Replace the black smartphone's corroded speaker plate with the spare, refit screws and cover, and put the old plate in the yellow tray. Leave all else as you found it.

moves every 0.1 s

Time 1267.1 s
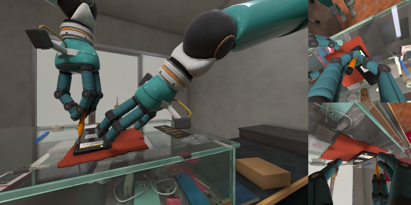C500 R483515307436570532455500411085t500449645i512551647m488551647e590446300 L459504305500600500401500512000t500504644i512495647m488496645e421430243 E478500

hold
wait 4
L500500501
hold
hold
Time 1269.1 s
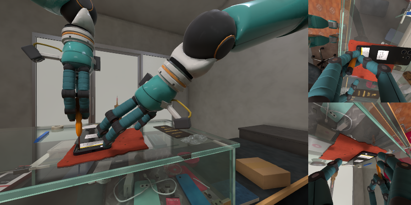C500 R483515307436570532455500411085t500449645i512551647m488551647e589446300 L459504306502600497459503591000t500504644i512494647m488496645e416439246 E478500

L503501501500549500500
L503501501500549500500
L504501500500549499500
L503501500500549499500
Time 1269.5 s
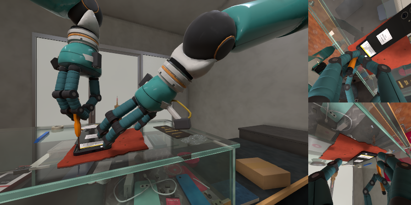C500 R483515307436570532455500411085t500449645i512551647m488551647e589446300 L461505307500600496530503595000t500504644i512493647m488497645e417442248 E478500

L503501499500549500500m500500501
L503500498500548500500m500499501
L502500497500548500500e498504501
L501501497500549500500
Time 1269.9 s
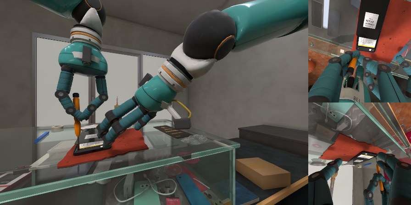C500 R483515307436570532455500411085t500449645i512551647m488551647e589446300 L462505306497600497586504551000t500504644i512493647m488496646e416445249 E478500

L501500497500549499500
L501500497499549499500
L500501497499549500500
L499501497500548500500e495503498
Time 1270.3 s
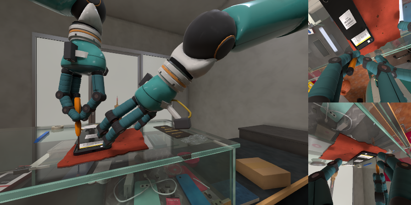C500 R483515307436570532455500411085t500449645i512551647m488551647e590446300 L462505305496600499598503479000t500504644i512494647m488496646e414448249 E478500

L498501497500548499500
L498500497500549499500t500499499
L498501498499548500500
L498501499499548500500
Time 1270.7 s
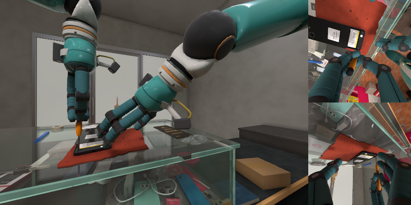C500 R483515307436570532455500411085t500449645i512551647m488551647e590446300 L461505303497600502559504420000t500504644i512494647m488496646e411451248 E478500

L498501499500549500500
L497501499500549500500e493505498
L496500499499549500500
L497501500499549500500
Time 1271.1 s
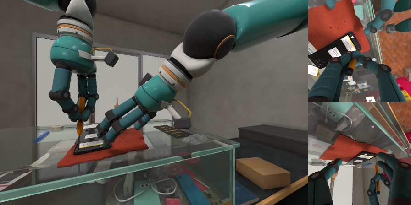C500 R483515307436570532455500411085t500449645i512551647m488551647e589446301 L460504303499600504490504401000t500504644i512494647m488497645e409453248 E478500

L497501500499545500500
L498500501500529500500m500499500
hold
hold
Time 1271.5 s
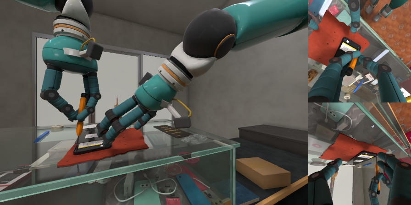C500 R483515307436570532455500411085t500449645i512551647m488551647e590446301 L459504303500600504449504414000t500504644i512495647m488496646e407455248 E478500

hold
Lt500498500
R504499502497503500500t500508497i500492498m500492498 L500498500
R511497505491509501500t500512492i500488493m500489493e509493493 L500494500
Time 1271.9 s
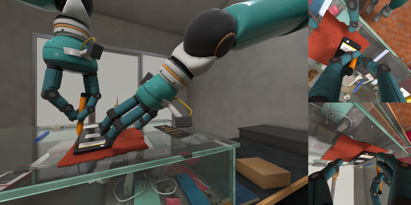C500 R484515307437571532452497412075t500453644i512546646m488546646e590446300 L459504303500600504449503414000t500504645i512495647m488495646e408455248 E478500

R517495507487512501500t500510493i500487490m500488490 L501492500499489500500
R519494507485513501500t500508492i500487486m500487486 L503493501498469500500
R519496507484513501500t500511490i500489490m500488490 L503497501498454500500
R518495509485513501500i500490494m500489494 L503496501500449500500e505489500
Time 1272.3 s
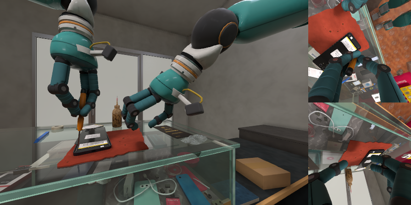C500 R492513311442577528436478427044t500468632i512529631m488529631e597443296 L460502303499600501496501400000t500504645i512495647m488495646e410453248 E478500

R517495508485513501500i500492498m500491498 L502496501501449500500e505488499
R517495507485513501500t500503499i500495500m500495500 L501495501500449500500e505489499
R516493506486513501500t500504500i500497500m500497500 L502495502500449500500t500498499m500501500
R514493505485513500500t500506500i500498500 L502496502500449501500
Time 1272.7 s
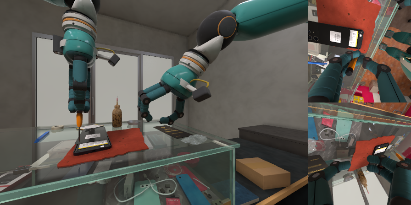C500 R500510314446582521423463447032t500473629i512523630m488523631e603442292 L461500304499600501567501425000t500504645i512495647m488495646e412448248 E478500

R509491504485512500500t500507499i500499499m500499499 L501496502501449501500
R505491502485512501500t500502500i500499500m500499500 L500496502501449500500
R502491500486513501500t500501499i500497499m500497499 L500496503500450500500
R501491499486513501500t500505498i500493498m500493498 L500495503500450500500e507489499
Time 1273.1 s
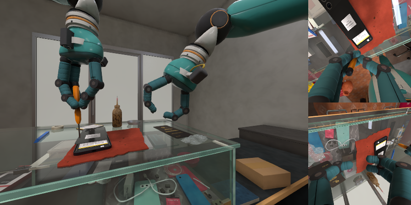C500 R502506314449585513416454473026t500477628i512521630m488521630e604442291 L461498305499600499600501493000t500504645i512495647m488496646e414445248 E478500

R500490499485513501500t500500501i500500501m500500501 L500496502500449501500e506488498
R498489498485512501500 L499495502500449501500e505489497
R497490497485512500500m500504501 L498496502500449500500
R497488497485513501500i500502500 L498495502501450500500
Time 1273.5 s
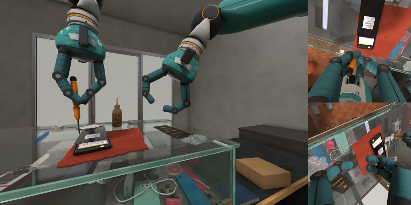C500 R501502313450587503413450500026t500477630i512521631m488521631e603441291 L461496306499600498577502564000t500504645i512495647m488496646e417440247 E478500

R497489496485513501500 L497497501500450501500
R497489496485513501500e496494499 L498496500500449501500
R497488497486513501500 L498495500500449500500
R497488497486513501500 L497495500501449500500
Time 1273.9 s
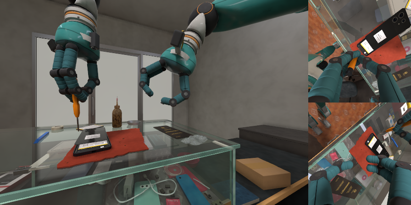C500 R500497311449586495417453529027t500477630i512522630m488522630e602439291 L460494306501600498511502599000t500504645i512495647m488496646e418437245 E478500

R496490497485512501500 L501497499500459496500
R497489497485512501500 L508495499501478489500
R497489497485513501500 L511494499502491484500
R497488497485513501500 L512494498503496483500
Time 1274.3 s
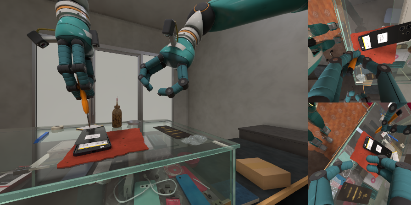C500 R498492309446583485425461554027t500477630i512522630m488522630e601439291 L464492306518598502480502598000t500504645i512495647m488496646e414436242 E478500

R497488496485513501500 L513494498503496482500
R497488497485513501500 L513495498503496482500e480507489
R497489497485513501500e499497499 L513496498503496482500
R497489497486512501500e500495497 L513495498503495482500
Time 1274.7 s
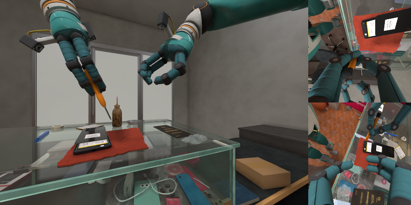C500 R497486308442579478439476575027t500477630i512522630m488522630e600438291 L470489305543590508475503597000t500504645i512495647m488496646e405439238 E478500

R497487496486512501500 L513494498503495482500
R497488496485513501500 L513495498503496482500
R498491497484513501500 L513497498503496482500
R498490497485513501500e505507501 L513495499503495482500
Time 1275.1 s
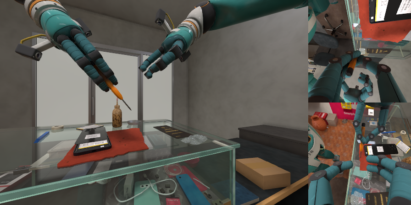C500 R496482306437573473455494589027t500477630i512522630m488522630e601437290 L476487305564575516469506595000t500504645i512495647m488496646e398446233 E478500

R495495496489510501500e503508503 L510496499503496486500
R491505495e498508506
R487512495e494507508
R486514495
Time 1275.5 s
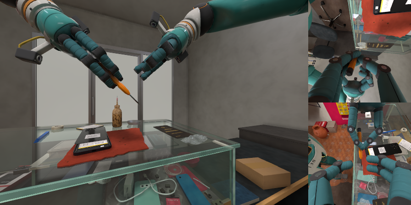C500 R491484304435571472461500592027t500477630i512522630m488522630e601440292 L478486305570568520467507594000t500504645i512495647m488496646e394449231 E478500

R490512496 L500501500
R496505498500500500500
hold
R500500500
hold
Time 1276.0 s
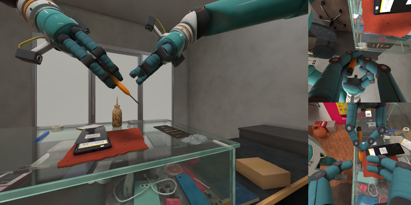C500 R489486303435571472461500592027t500477630i512522630m488522630e599441294 L478486305570568519467507594000t500504645i512495647m488496646e394449232 E478500

hold
R495505499
R490510498
R488511498
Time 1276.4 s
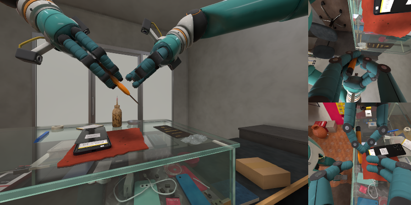C500 R487489302435571472461500592027t500477630i512522630m488522630e597441295 L478486305570568519467507594000t500504645i512495647m488496646e394449232 E478500

R489510498
R492508498501500500500
R494507498
R494506498
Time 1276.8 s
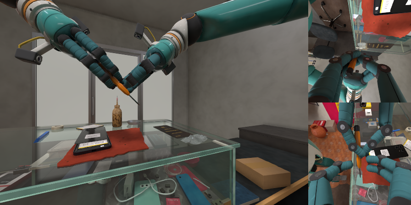C500 R483492302435571473461499592027t500477630i512521629m488522630e594442297 L478486304570569519467507594000t500504644i512495647m488495646e394449232 E478500

R495506498 Lt500497499i500504498m500502499
R496505498i500502502 Lt500495498i500505498m500503499
Ri500503503 Lt500495498
Ri500503505
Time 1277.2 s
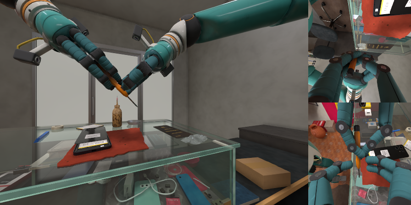C500 R482493301434570473461499592027t500477630i512520627m488522630e593442297 L478487304570569519467507594000t500502644i512496646m488495646e394449231 E478500

Ri500504505
Ri500505506
Ri500506506
hold
Ri500507506
R499502498i500507506
R502499500i500508506
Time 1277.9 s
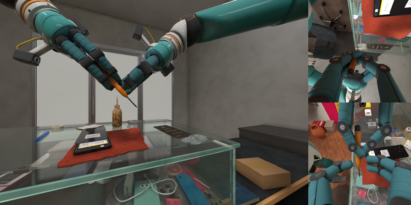C500 R483492301434570473461499592027t500477630i512521630m488522630e594442297 L477487304570569519467507594000t500502644i512496646m488495646e394449231 E478500

R506495501i500508506 L503496501501501499500
R509491503 L504497501505506501500
R511487505i500498498 L502499501511512504500t500497499i500502499m500502499
R511488505i500495496 L502497501520521508500
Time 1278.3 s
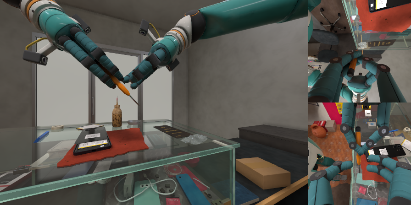C500 R487488303435571473461499592030t500477630i512525633m488522630e596442295 L479485305570569518480494598000t500503645i512496646m488495646e395450233 E478500

R509491504 L503497501527529511500
R505494502 L504497501530533512500i500503499
Ri500499499 L504496500531535513500t500496498i500504498m500503499
L504496499533535514500t500495498
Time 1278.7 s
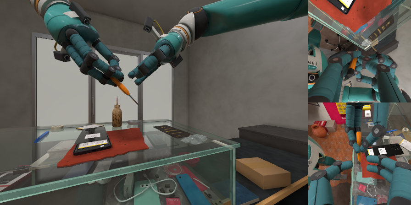C500 R488486304435571473461499592028t500477630i512522631m488522630e598442294 L480484305564574518533452582000t500502645i512496646m488495646e397452236 E478500

L504497497533535514500m500504498
L504498496532536513500e501501501
L504498496532536513500
L504499495533536514500
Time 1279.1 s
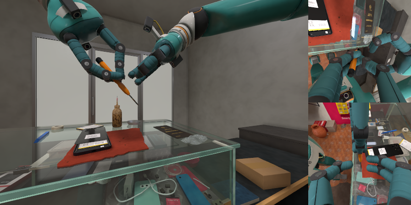C500 R488486304435571473461499592028t500477630i512522631m488522630e598442294 L482483303559578523574437523000t500502645i512496646m488495646e397453237 E478500

L503501495532535513500
L502501495532535513500
L500501494532536513500
L500502494532536513500
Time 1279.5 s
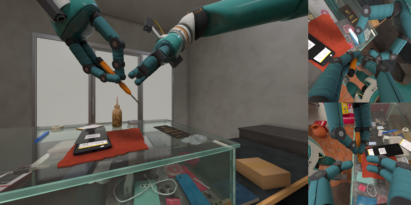C500 R488486304435571473461499592028t500477630i512522631m488522630e598442294 L482483301557577530579460453000t500502645i512496646m488495646e395457236 E478500

L499503495533536513500e492509494
L498503495533536514500
L498503496530533513500
L499502498518521508500
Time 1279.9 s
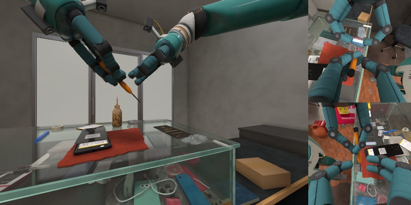C500 R488486304435571473461499592028t500477630i512522631m488522630e598442294 L482485299558573536548505412000t500502645i512496646m488495646e392462234 E478500

hold
L500500500501501500500
hold
hold
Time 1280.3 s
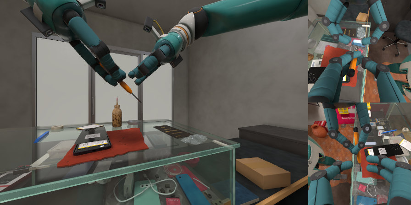C500 R488486304435571473461499592028t500477630i512522631m488522630e598442294 L482485299559572536545507411000t500502645i512496646m488495646e391463233 E478500

R496505498502497500500
R493509496504495501500e494499503
R492509496504496501500
R494507496
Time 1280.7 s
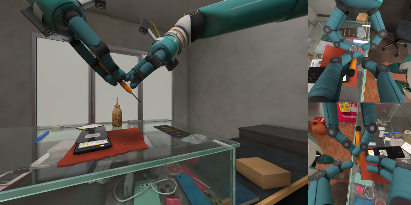C500 R486489302436571472456495590028t500477630i512522631m488522630e596441295 L482484299559572536545507411000t500502645i512496646m488495646e391463234 E478500

R495505497
R495506498
R495506498
R495505498
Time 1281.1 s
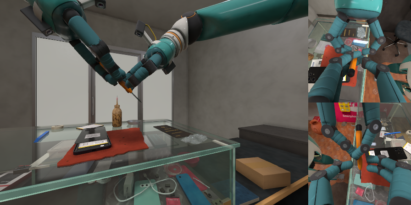C500 R484492301436571473456495590028t500477630i512522631m488522630e594442296 L482484299559572536545507411000t500502645i512496646m488495646e391463234 E478500

hold
hold
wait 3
Rt500505500i500495500m500495500
hold
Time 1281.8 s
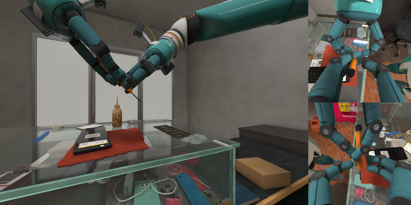C500 R483492301436571473456495590026t500478630i512521631m488521630e594442297 L482484299559572536545507411000t500502645i512496646m488495646e391463234 E478500

Ri500495500m500495500
Rt500503500i500495500m500495500
Ri500495500m500495500
Rt500503500i500495500m500495500
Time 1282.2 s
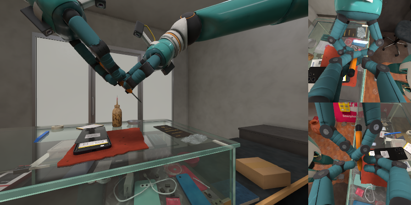C500 R483492301436571473456495590014t500483630i512515631m488515631e594442297 L482484299559572536545507411000t500502645i512496646m488495646e391463234 E478500

Rt500504500i500495500m500495500
Ri500495500m500495500
R500501500t500504500i500500499m500495500
Rt500500499i500499499m500500499
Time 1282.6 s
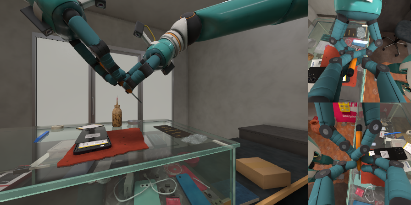C500 R483492301435571473456495590008t500486631i512511631m488510631e594442297 L482484299559573536545507411000t500502645i512496646m488495646e391463234 E478500

Rt500503497i500497498m500498498
Rt500506495i500494497m500496497
Rt500507496i500493497m500494497
hold
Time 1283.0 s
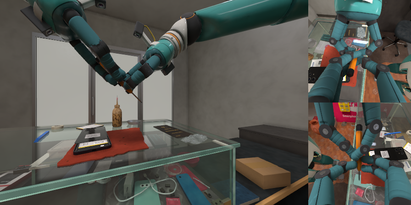C500 R483492301436571473456495590006t500487629i512511630m488510630e594442297 L482484299559572536545507411000t500502645i512496646m488495646e391463234 E478500

Ri500493497
Rt500507497
hold
hold
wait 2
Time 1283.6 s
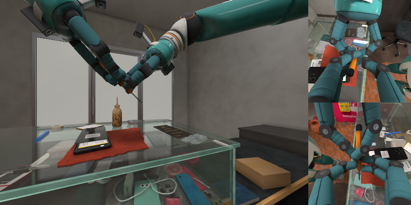C500 R483492301436571473456495590005t500487629i512511630m488510630e594442297 L482484299559573536545507411000t500502645i512496646m488495646e391463234 E478500

L497496499
L494493497
L492491496
L492491495i500503499
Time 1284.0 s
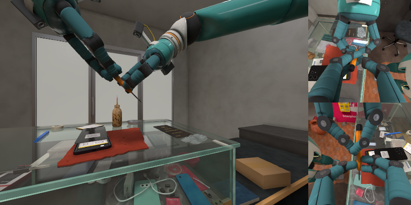C500 R483492301435571473456495590005t500487629i512511631m488510630e594442297 L480482298559572536545507411000t500502645i512497646m488495646e390462232 E478500

L492491495
L493491496
L496494498t500500499i500501499m500502499
hold
